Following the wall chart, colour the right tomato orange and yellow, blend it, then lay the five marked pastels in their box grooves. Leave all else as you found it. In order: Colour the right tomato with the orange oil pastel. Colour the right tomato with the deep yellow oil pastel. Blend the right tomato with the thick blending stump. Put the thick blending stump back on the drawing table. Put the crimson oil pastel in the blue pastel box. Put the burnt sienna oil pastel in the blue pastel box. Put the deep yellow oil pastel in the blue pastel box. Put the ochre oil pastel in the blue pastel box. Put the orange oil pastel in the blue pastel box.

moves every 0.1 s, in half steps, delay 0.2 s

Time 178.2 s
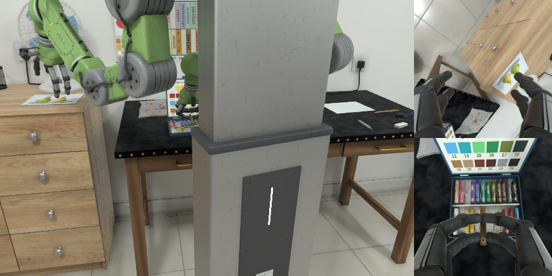C523 R483610562492589545599500517000t518491630i518504630m482512630r482488630e548558484 L369568527474590536432457559112t518564647i518436647m482436647r482564647e434556465

hold
R501522504496500499500
R499544510494500499500
R501548508492500499500
R503542504492500499500
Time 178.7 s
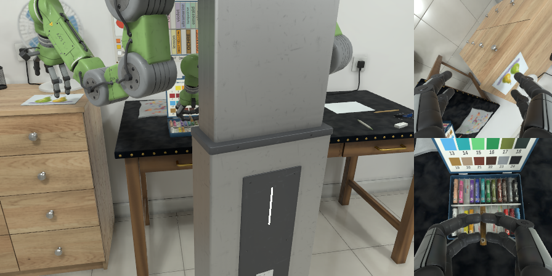C523 R483615563493590543599500517000t518491630i518504630m482512630r482488630e546559486 L369568527474590536432456559112t518564647i518436647m482436647r482564647e434556465

R502532502494500499500
R502522500496500501500
R502510498498500500500
hold
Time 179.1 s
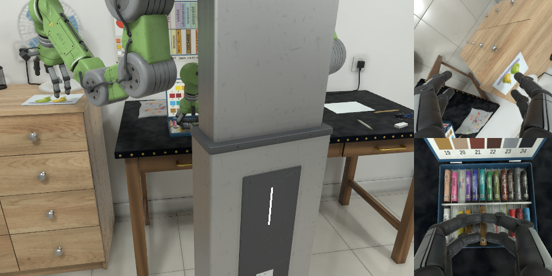C523 R483623564494592538599500517000t518491630i518504630m482512630r482488630e544560488 L369568527474590536432456559112t518564647i518436647m482436647r482564647e434556465

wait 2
Rt500501500i500499499m500498499r500502499
Rt500496501i500505500m500501500r500499500
Rt500492501i500512500m500505500r500496500
Rt500491501i500513500m500506500r500495500
